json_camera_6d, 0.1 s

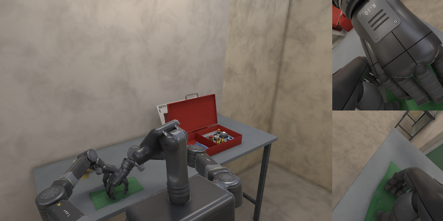R -231 416 1113, 1 94 34, -83 20 -52, 43, tips 15 18 124, 21 76 125, 4 76 125, -12 76 122, -27 79 110. L -278 392 1183, 1 94 34, -83 20 -52, 45, tips 15 -17 124, 21 -78 125, 4 -76 125, -12 -76 122, -27 -79 110. Base. Camera 782, -1 -94 -34
{"right": {"position": [-0.231, 0.416, 1.113], "rotation": [0.562, 0.275, -0.780, -0.827, 0.201, -0.525], "gripper": 0.043, "thumb": [0.015, 0.018, 0.124], "index": [0.021, 0.076, 0.125], "middle": [0.004, 0.076, 0.125], "ring": [-0.012, 0.076, 0.122], "little": [-0.027, 0.079, 0.110]}, "left": {"position": [-0.278, 0.392, 1.183], "rotation": [0.561, 0.277, -0.780, -0.828, 0.200, -0.524], "gripper": 0.045, "thumb": [0.015, -0.017, 0.124], "index": [0.021, -0.078, 0.125], "middle": [0.004, -0.076, 0.125], "ring": [-0.012, -0.076, 0.122], "little": [-0.027, -0.079, 0.110]}, "base": [0.000, 0.000, 0.000]}

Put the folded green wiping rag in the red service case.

{"right": {"position": [-0.230, 0.419, 1.114], "rotation": [0.561, 0.272, -0.782, -0.827, 0.205, -0.523], "gripper": 0.035, "thumb": [0.015, 0.023, 0.125], "index": [0.021, 0.071, 0.125], "middle": [0.004, 0.071, 0.125], "ring": [-0.012, 0.071, 0.122], "little": [-0.027, 0.077, 0.110]}, "left": {"position": [-0.278, 0.396, 1.184], "rotation": [0.561, 0.275, -0.781, -0.828, 0.198, -0.525], "gripper": 0.038, "thumb": [0.015, -0.020, 0.124], "index": [0.021, -0.073, 0.125], "middle": [0.004, -0.072, 0.125], "ring": [-0.012, -0.070, 0.121], "little": [-0.027, -0.076, 0.110]}, "base": [0.000, 0.000, 0.000]}
